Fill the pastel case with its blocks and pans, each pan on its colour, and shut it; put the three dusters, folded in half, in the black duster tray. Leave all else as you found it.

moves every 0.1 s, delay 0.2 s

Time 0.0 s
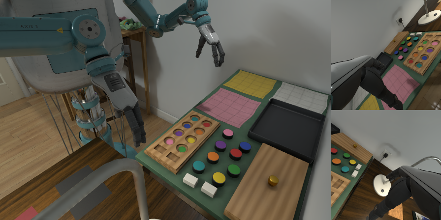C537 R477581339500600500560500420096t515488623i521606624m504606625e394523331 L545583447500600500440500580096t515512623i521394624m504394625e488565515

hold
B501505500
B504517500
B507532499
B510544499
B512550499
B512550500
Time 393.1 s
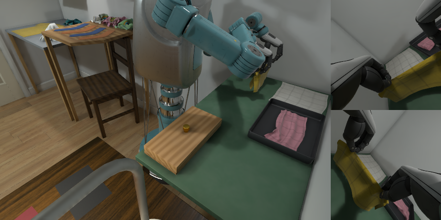C537 R612602459513599490590484459000t512536625i517549625m504550625e567567404 L638602490513598489415517549000t515457622i521445624m504447623e570603546

hold
hold
hold
hold
hold
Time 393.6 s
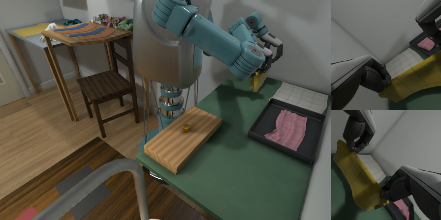C537 R612602459513599490590484459000t512536625i517549625m504550625e567567404 L638602490513598489415517549000t515457622i521445624m504447623e570603546

hold
hold
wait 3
R499500498 L500500499
R499499496499500499500 L500500497
R499499493 L499499493499500499500
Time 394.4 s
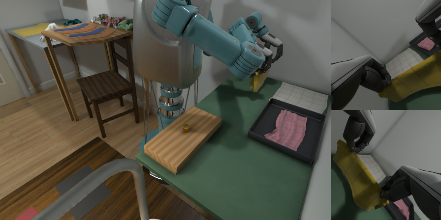C537 R611602459513599490590484459000t512536625i517549625m504550625e567567403 L638602490513598489415517549000t515457622i521445624m504447623e570603546

R499498490499500499500 L499498490
R498497486499501498500 L498497487499500499500e505498499
R498497482499501498500 L498497483499501498500e509496502
R498497478498501498500 L498497479499501497500e507497498
R497496475498501498500 L497496476498501497500e509497494
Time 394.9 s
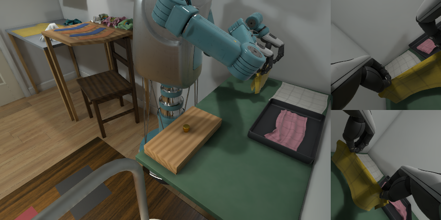C537 R611601453515598488589481458000t512536625i517549625m504550625e565566398 L637601484515598487415520549000t515457622i521445624m504447623e571603545

R496495472498501497500 L496495472498501497500e511497493
R496495469497501497500 L496495469498501497500e514495492
R496494467497501497500 L496495467497501497500e513494490
R497495466497501496500 L496495466497501497500e514493489
R498496465497501496500 L497496466497501497500e517491491
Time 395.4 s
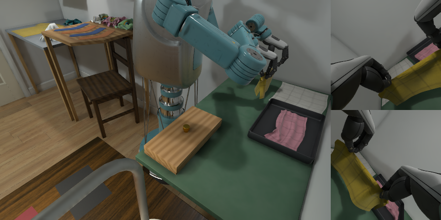C537 R609598438520597483587475458000t512536625i517549625m504550625e559563385 L635599468520597483417526550000t515457622i521445624m504447623e577601541

R499498465497501496500 L499497466497501496500e519490491
R500499466498501497500 L500499466497502496500e516491488
R501500466498502496500 L501501465497502496500e516490487
R502501465497502496500 L502501465497502496500e519487487
R502501465497501496500 L503501465497501496500e515489484
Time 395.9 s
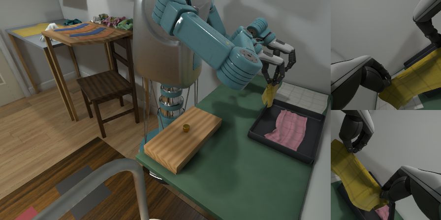C537 R609597419527594478584466457000t512536625i517549625m504550625e549559372 L634597449526594478420534550000t515457622i521445624m504447623e586596534

R503501465497501496500 L503501466497501496500
R502501465498501496500 L502501465497502496500
R502501465498501496500e477490484 L502501465497502496500
R503501465497502496500 L503501465497501496500
R505502466497501496500 L505503466497501497500
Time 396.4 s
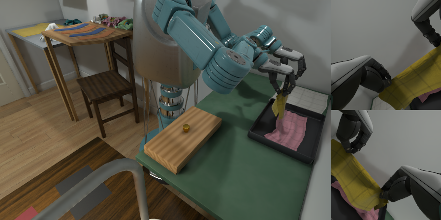C537 R610598400533591473580458457000t512536625i517549625m504550625e536555361 L636598431532591473425542550000t515457622i521445624m504447623e589592523

R507504467498500497500 L507504467498501497500e501491476
R509506468498500497500 L509506468498500497500e508486479
R511507470 L511507470498500497500e513481482
R511507474498500498500 L512507474498500498500e512481484
R511507478 L511508478498500499500e510482485
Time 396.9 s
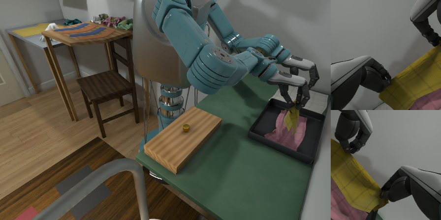C537 R614600382537588469577453458000t512536625i517549625m504550625e527552357 L640600413537588470427548549000t515457622i521445624m504447623e592585511

R510508483499500498500 L510509482498501499500e508485488
R509508486499500498500 L510509487e506487490
R507508490 L508508491499500499500e504489492
R506507493 L506507493e503492493
R504505496500500499500 L505505496e503494496
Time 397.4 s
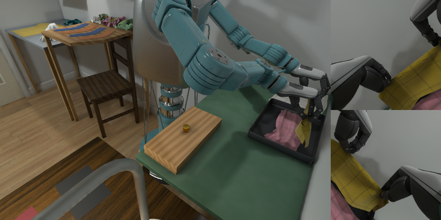C537 R619604373539586467576450459000t512536625i517549625m504550625e526553357 L645604404539586467429551548000t515457622i521445624m504447623e595578504

R503503497 L503503497e503495498
Le502496499
hold
R500500500
hold
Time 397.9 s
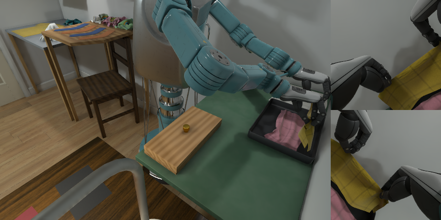C537 R621606372540586467576449459000t512536625i517549625m504550625e526553357 L646606402539586467429551548000t515457622i521445624m504447623e596575502

hold
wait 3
R500502500 L500503500
R500504500 L500505500e502498501
R500508500 L500508500e503497501
R499512500 L500511500499500499500e502498500
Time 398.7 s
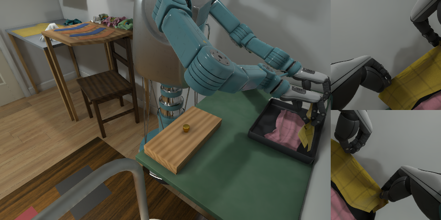C537 R621606372540586467576449459000t512536625i517549625m504550625e526554357 L646607403539586467429551548000t515457622i521445624m504447623e597575502

R497514502 L498513502e501500502
R495513504499500500500 L495513504e503500505
R492511507 L492511507e505500508
R490510509 L490509509499500499500e506500510
R489509509500500499500 L489509509e505501510
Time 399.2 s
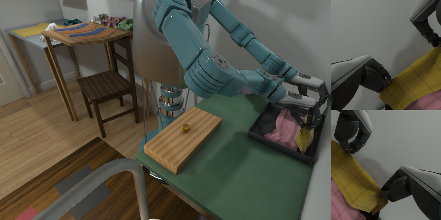C537 R619612373540585466576449459000t512536625i517549625m504550625e526557358 L645613404540585466429552548000t515457622i521445624m504447623e598575504

R488509509499500499500 L489510509e502504510
R489511509499500499500 L489511508500500500500e500507509
R490511509 L490511509e498508509
R489511509 L490511509499500499500e497509509
R489510508499500499500 L490510508
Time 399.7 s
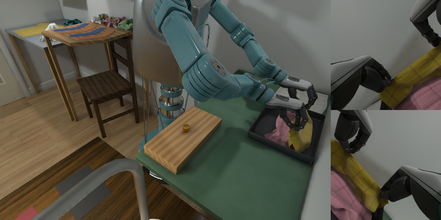C537 R613618378541584465575447460000t512536625i517549625m504550625e525561359 L639618408541584465430554547000t515457622i521445624m504447623e599577509

R489511508 L489511509
R490510508 L489510509
R489510509 L489511509
R489509509 L490510509
R489509510 L489509509
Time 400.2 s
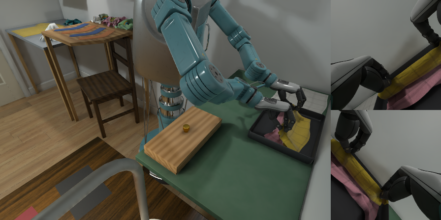C537 R608623383542584465574446461000t512536625i517549625m504550625e524565361 L634623413542584465430555547000t515457622i521445624m504447623e597582514

R489508509e501505503 L489508509
R489508509 L489508509
R491506507 L491507508
R493505505 L494504505
R496503503 L496503503
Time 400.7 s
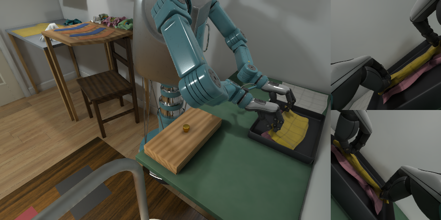C537 R602628388542584465574446461000t512536625i517549625m504550625e523568362 L628628418542584465430555547000t515457622i521445624m504447623e595586519

R498502502
hold
hold
L500500500
hold
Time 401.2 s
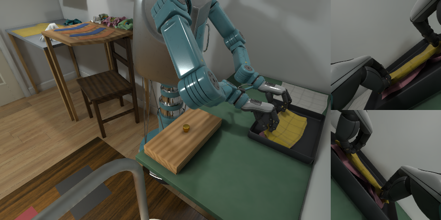C537 R601629389542584465574446461000t512536625i518549625m504550625e523569363 L626629419542584465430555547000t515457622i521445624m504446623e595586519

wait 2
Rt505522492i502487495m500496498 Lt501491497i500508497m501500500
Rt504508497i503499499m500506500 Lt500502500i500499499m500493501
Rt503493499i502516501m500515500 Lt500515502i500489501m500486502
Rt503487499i502521500m500518500 Lt500520503i500485501m500485502
Rt502485499i502522499m500516500 Lt500518502m500489501
Rt501491500i501512499m500508500
Rt500497500i501504500 Lt500503500
Ri500499500 Lt500501500
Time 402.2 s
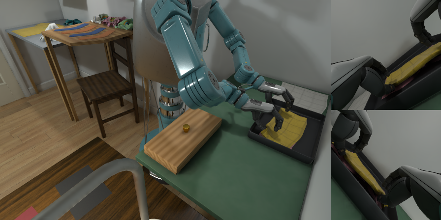C537 R601629389542584465574446461032t515523624i521571625m504570625e523569363 L626629419542584465430555547031t515476624i521430625m504430625e595586519

hold
R500499500501500501500i500499500 L500499500
R500499500502500502500 L500499500501500501500
R500498500502500502500 L500498500503500503500
R500498499503500503500 L500498500503500504500e506493498
R501498499503500504500 L500498500503500504500
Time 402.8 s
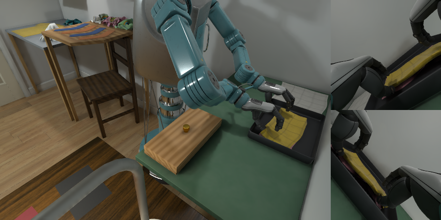C537 R600628389540585466576449459033t515523624i521570625m504571625e523568362 L626629419540585466429552548033t515477624i521430625m504429625e596586519

R501498499503500504500 L500498500503500504500
R501498500503501503500 L500498499503501504500
R500499500503501503500 L500498499503501503500
R500499500 L500498500502500502500
hold
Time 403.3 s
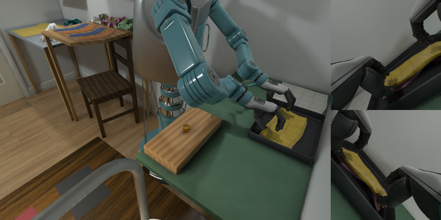C537 R601628389534589471578456456033t515523624i521570625m504571625e523566361 L626628419534589471427545551033t515477624i521430625m504429625e598583518

hold
hold
R500500500500500501500
hold
hold
hold
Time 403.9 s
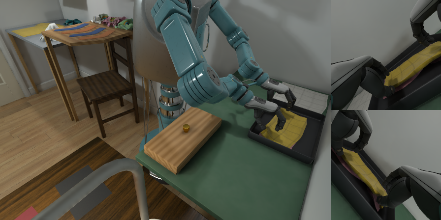C537 R601627389533590471579457456033t515523624i521570625m504571625e523565361 L626627419534590471426544551033t515477624i521430625m504429625e598583518

R500499500501500500500 L500499500501500501500
R500496500501499501500 L500496500
R500492500502499503500 L500492500502500503500
R500488500504500504500 L500489500504500504500
R500485501505500506500 L500485500505500506500
R499484501506500507500 L500483500506500507500
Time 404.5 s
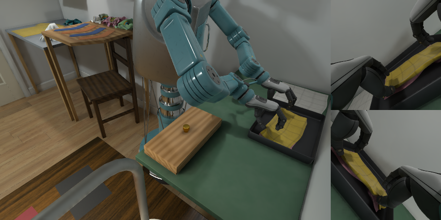C537 R600625389531592474580460455032t515523624i521570625m504571625e522563359 L626625419531591474425540552033t515477624i521430625m504429625e600581518

R499484500506500508500e501483493 L499484501507500508500
R500486501507500508500 L499486500507500509500
R500487501507500509500 L499487500507500509500
R499487500507500509500 L500487500507500509500
R499487500507500509500 L499487501508500508500
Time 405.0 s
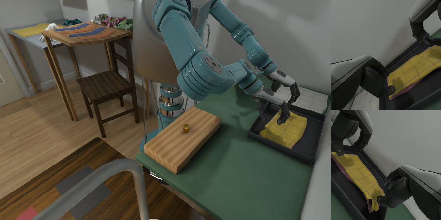C537 R600617390518597485584477452032t515523624i521570625m504571625e522555356 L625617420518597485420523556033t515477624i521430625m504429625e603575514

R499488500507500508500 L499488501508500508500
R500489500506500507500 L500489500506500507500e505486491
R500491501505500506500 L500491500505500506500
R500494501504500504500 L499493501503500504500
R500496500502500503500 L499496501502500503500
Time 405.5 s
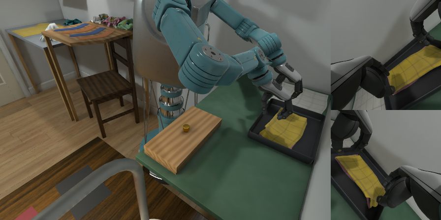C537 R599611390504600497587496450032t515523624i521570625m504571625e522550355 L624611421504600497418505557033t515477624i521430625m504429625e606568509

hold
hold
hold
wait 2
Le495506499
L500500499e487518497
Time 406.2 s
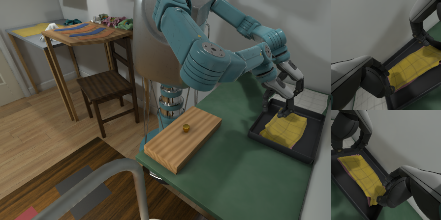C537 R599610391500600500587500450032t515523624i521570625m504571625e523549355 L624610421500600500418500558033t515477624i521430625m504429625e606567509

Le479526495
Le475528493
Le473525491
Le472523490
Le471520488
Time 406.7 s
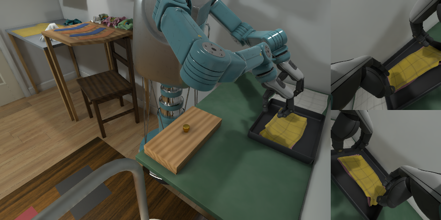C537 R599610391500600500587500450032t515523624i521570625m504571625e523549355 L624610421500600500418500558033t515477624i521430625m504429625e595579506

Le469517486
L500500501e471512487
Le483506492
hold
hold
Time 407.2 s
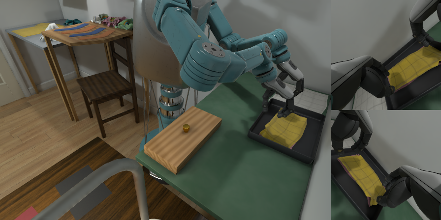C537 R599610391500600500587500450032t515523624i521570625m504571625e523549355 L624610421500600500418500558033t515477624i521430625m504429625e582586500

hold
hold
R501500502t500494500i500507500m500506500 L502500501t500506500i500494500m500494500
R504500504t500488500i500512500m500512500 L505500503t500511500i500488500m500489500e508498505
R508500507500499500500t500486500i500514500m500514500 L508501507500499500500t500514500i500486500m500486500e514497510
R512500510 L512501511e517496514
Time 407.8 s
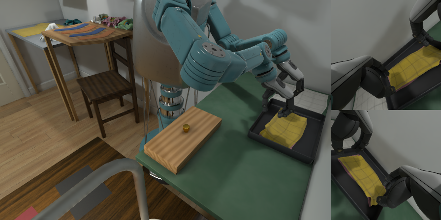C537 R599610392500600500587500450043t515518624i521576625m504576625e524549355 L625610422500600500418500558043t515482624i521424625m504424625e583586501

R516500513 L516500514m500495500e519496516
R519500516500499500500 L520500517500499500500e520495518
R522501519 L523501519e523492521
R524500520500499499500 L524500520500499500500e523490523
R524500521 L525500521e518492521
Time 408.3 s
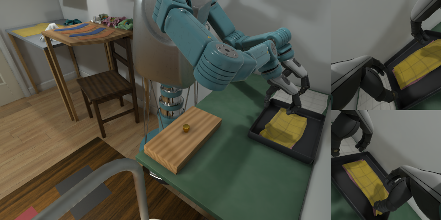C537 R608610399500600500587500452062t515509624i521585625m504585625e534551360 L634610429501600501417500556062t515492624i521415625m504415625e593584510

R523501521500499500500 L524500521500499501500e512496517
R523501521 L524501521499498501500e509498515
R524500521500499500500 L524501521
R524500521500498499500e523500519 L525500521500499499500
R524500520 L525500521
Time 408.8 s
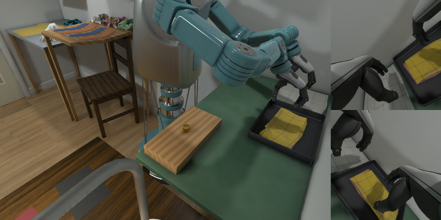C537 R621610410500600500588500453062t515509624i521585625m504586625e548554369 L647610440500600500416500554062t515492624i521415625m504415625e600581519

R524500520500499500500 L524501520500499500500
R524501521500499500500 L524501521500498500500
R523501521 L525501521
R523501520500499499500 L525501521500499500500
R523502520 L524502520500499500500
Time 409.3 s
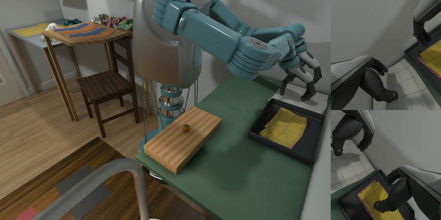C537 R634611421500600500589500455062t515509624i521585625m504586625e560554380 L660611451500600500415500552062t515492624i521415625m504415625e604579526

R522503518500499500500e516498523 L522503518500499500500
R514503512 L514503511500499500500
hold
L500499500
hold
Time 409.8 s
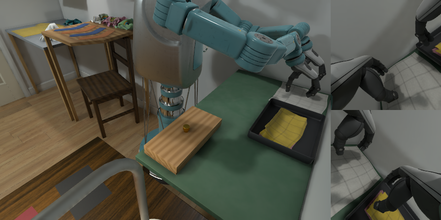C537 R643612428500600500590500456062t515509624i521585625m504586625e566554390 L669612459500600500414500551062t515492624i521415625m504415625e606577529

hold
Le494505494
Le489510488
Le486512484
R500500500 Le486512482
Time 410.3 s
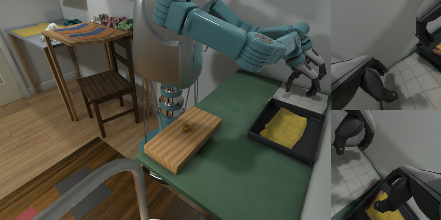C537 R643612428500600500590500456062t515509624i521585625m504586625e566554390 L669612459500600500414500551062t515492624i521415625m504415625e604579526

Le486510481
Le489507485
hold
L500501500
hold
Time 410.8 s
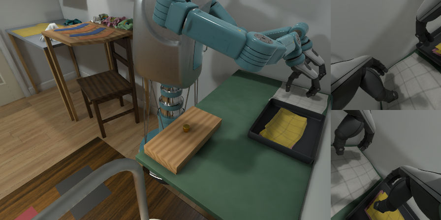C537 R643612428500600500590500456062t515509624i521585625m504586625e566554390 L669612459500600500414500551062t515492624i521415625m504415625e598583519

hold
hold
R501501501t500499500i500501500m500501500 L501500501t500501500i500499500m500499500
R503502502 L503501502e503498504
R506503504500499500500 L506503504e505496507
R508504506 L508505506500499500500e507495508
